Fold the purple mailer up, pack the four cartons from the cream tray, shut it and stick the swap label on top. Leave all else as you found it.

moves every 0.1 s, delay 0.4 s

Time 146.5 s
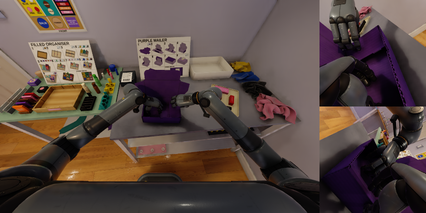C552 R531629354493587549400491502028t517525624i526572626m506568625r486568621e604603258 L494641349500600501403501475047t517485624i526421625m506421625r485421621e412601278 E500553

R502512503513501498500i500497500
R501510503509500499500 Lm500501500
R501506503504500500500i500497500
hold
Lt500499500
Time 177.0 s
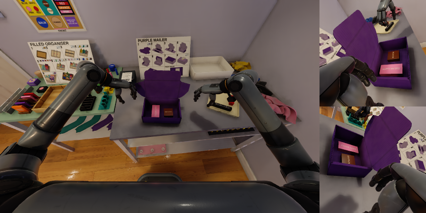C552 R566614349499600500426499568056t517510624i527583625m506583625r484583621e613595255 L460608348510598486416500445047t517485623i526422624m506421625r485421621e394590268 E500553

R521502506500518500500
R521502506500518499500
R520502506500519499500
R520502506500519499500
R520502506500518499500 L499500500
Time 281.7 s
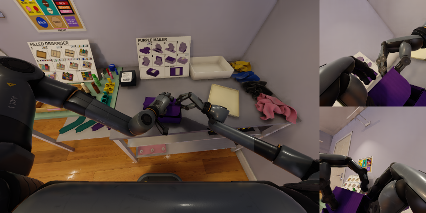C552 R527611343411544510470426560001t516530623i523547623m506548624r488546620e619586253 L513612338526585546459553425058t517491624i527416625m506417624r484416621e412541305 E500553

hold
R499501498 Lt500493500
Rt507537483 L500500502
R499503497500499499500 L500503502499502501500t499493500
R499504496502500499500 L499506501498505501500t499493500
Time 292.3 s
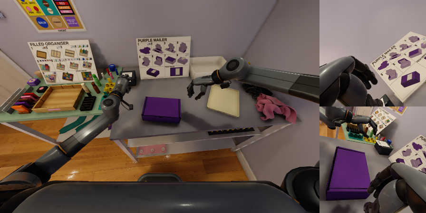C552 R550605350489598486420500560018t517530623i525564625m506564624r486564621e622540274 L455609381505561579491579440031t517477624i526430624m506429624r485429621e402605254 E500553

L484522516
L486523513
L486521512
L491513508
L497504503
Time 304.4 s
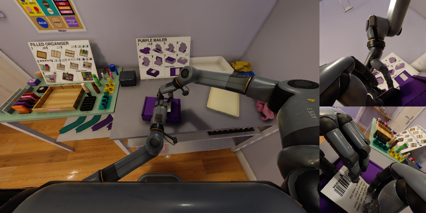C552 R511624359499600498402500520021t517528624i525566625m506565624r486566621e598556302 L508619341510557581493582443026t517477623i525435625m506435625r486435621e424619242 E500553

Lt500497500
hold
Lt500498500
hold
Rt497501500 L500501502
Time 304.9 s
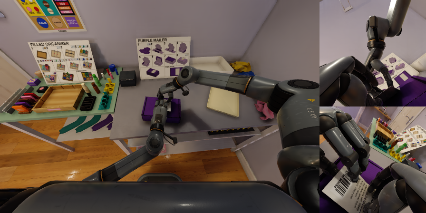C552 R511624359499600498402500520021t517528624i525566625m506565624r486566621e598556302 L508619340510557581493582443023t516474623i525435625m506435625r486434621e424619242 E500553

Lt500499501
hold
Rm500501501
hold
hold
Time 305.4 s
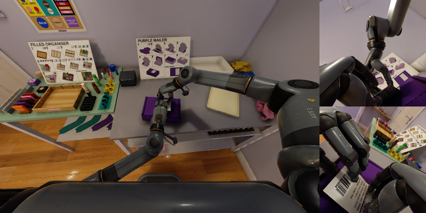C552 R511624359499600498402500520021t517528624i525566625m506566625r486566621e598556302 L508619341510557581493582443020t517472623i525435625m506435625r486434621e424619242 E500553

Rt498501499 L500502499t500501500
Rm500502501 L499502496e496499500
L499502494t500501499
L500502494
L500502494
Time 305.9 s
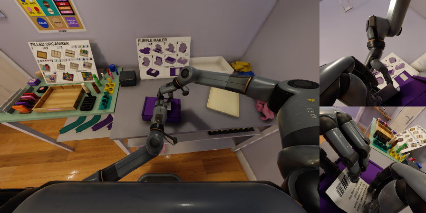C552 R511624359499600498402500520021t517528624i525566625m506565625r486566621e598556302 L508619341510557581493582443020t517471624i525435625m506435625r486434621e424619242 E500553

Rt499501500 L499501494
L499501494
L499501494
L499501494
Rt500501500 L499502494
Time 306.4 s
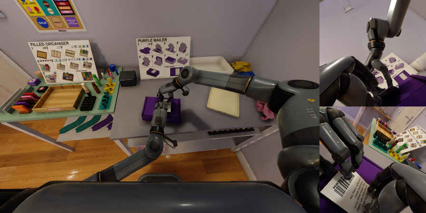C552 R511624359499600499402499520021t516528623i525566625m506565624r486566621e598556302 L508619337510557581493582443021t517472623i525435625m506435625r486434621e423618240 E500553

Rm500503502 L500501497
hold
L500500501
hold
L500501501
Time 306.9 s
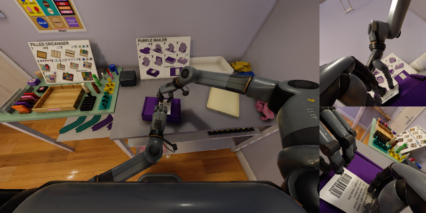C552 R511624359499600499402499520021t516528623i525566625m506565624r486566621e598556302 L508620333510557581493582443021t517472623i525435625m506435625r486434621e422618238 E500553

hold
R501503500 L491494501
R501497500t501501500 L479484501499501500500
R500495492m500503501 L471483505496505502500
R498496480t501499500 L467488510494510504500
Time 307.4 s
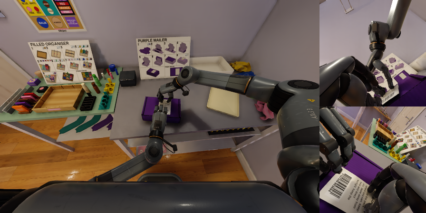C552 R511624359499600499402499520021t516528623i525566625m506565625r486566621e598556302 L508620333510557581493582443021t517472623i525435625m506435625r486434621e422618238 E500553

R498503481t500499500m500499499 L468491512492513504500e456473507
R499509492m500498499 L470492513492513504500e456467512
R500510499m500498499 L471493515492513505500
L471494515491514505500
R502502500m500499500 L471494514491514505500
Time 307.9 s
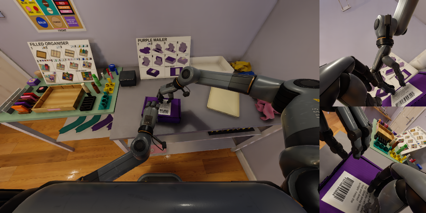C552 R511623353499600499402500520022t517529623i525566625m506568626r486566621e601554299 L495613335516563576483577439021t517472623i525435625m506435625r486434621e405609237 E500553

R501496500 L471495514491513504500
R500494492t500504499i500498499 L472494514491513504500
R498495480t500500501i500499500 L471494514492513505500
R499503481t500499500 L471494514492513505500
R500510492 L471494514491513505500
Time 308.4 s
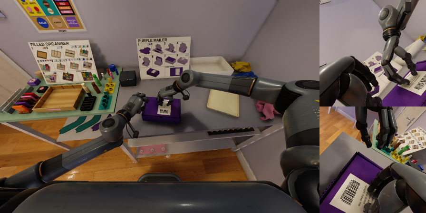C552 R511624352499600498402500520021t517528623i525566625m506566624r486566621e601554299 L479610342528577558460564435021t517472623i525435625m506435625r486434621e383584245 E500553

R500509499i500501500 L471494515491513505500
Rm500501500 L471494516491513504500
R500500500 L479496511494509503500
R500495500t500501501 L490498504
R499493491m500501501
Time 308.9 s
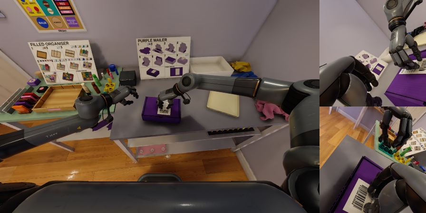C552 R510625346499600498402499520021t517528623i525565625m506565624r486566621e603553298 L463607349532587537438549439021t517472623i525435625m506435625r486434621e376553254 E500553

R498495479
R499502481
R500509492 L501500500
R500510499 L501501501499500500500
hold
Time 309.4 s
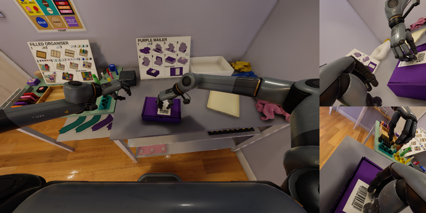C552 R510623343499600498402500520021t517528624i525566624m506566625r486566621e605551296 L456606352533590527430543443021t517472623i525435625m506435625r486434621e377545256 E500553

Rt499500499
hold
hold
hold
R501489500t499499500i500502500m500503500r500502500 Lt500502501i500498500m500498500r500499500
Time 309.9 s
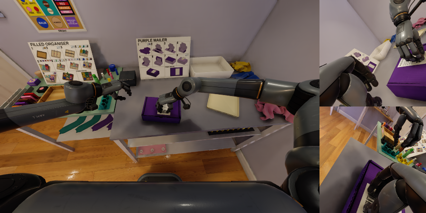C552 R510625340499600499402500520021t517528624i525566624m506565625r486566621e605551297 L456606352533591527430542442021t517472623i525435625m506435625r486434621e377545257 E500553

R504474500t499493500i501507500m500509500r499508500 Lt500507501i501493500m500493500r499493500
R516468503500503500500t500487500i501512500m500513500r499512500 Lt500512500i501487500m500488500r499488500
R531472505500506500500t501483500i502516500m500516500r499516500 L500499499t500516500i502484500m500484500r499486501
R541478506500507500500t501482500i502517500m500517500r498517500 Lt500518500i502483500m500483500r499484501
R546484507500508500500t500482500i502518500m500517500r498517500 Lt500518500i502483500m500482500r498482500
R547486508500508500500t500487500i501513500m500513500r499513500 Lt500514500i501487500m500486500r499485499
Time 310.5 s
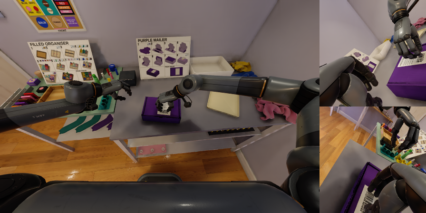C552 R511618339499600498402500520030t516524623i526570624m506571624r485571621e608546293 L456606352533591527430542442029t517476624i526430625m506430625r485430621e377545257 E500553

R547486508500508499500t500492500
R547486508500509499500
R544487507501508500500 Lr500499500
R527493504
R509498502500501499500
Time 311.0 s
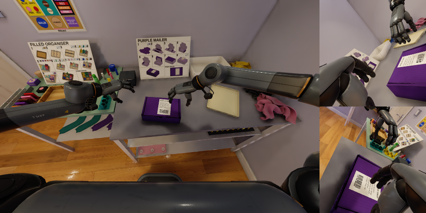C552 R535607343499600499406499534080t517499624i528595625m506595625r483595621e620540278 L456606352533591527430542442079t516501624i528405625m506405625r483405621e377545257 E500553

hold
hold
hold
hold
R501500499 L501499499
